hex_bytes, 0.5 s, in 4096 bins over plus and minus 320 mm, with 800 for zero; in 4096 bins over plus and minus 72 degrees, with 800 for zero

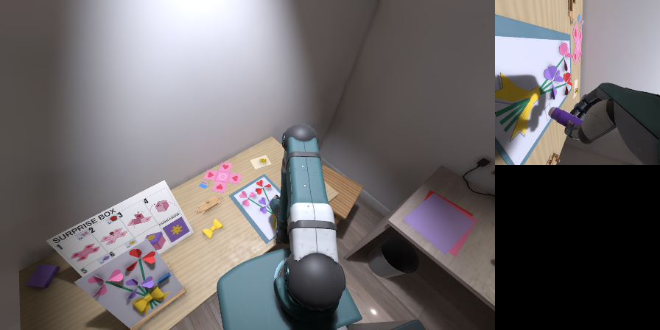R 173 873 467, 54 65 53, -65 -8 76, 19, tips 15 29 124, 21 62 125, 4 63 125. Base. Camera 962, 0 78 63, 100 0 0

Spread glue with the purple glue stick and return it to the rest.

88681E7597727036CAF52800800800800800800800800800800800800
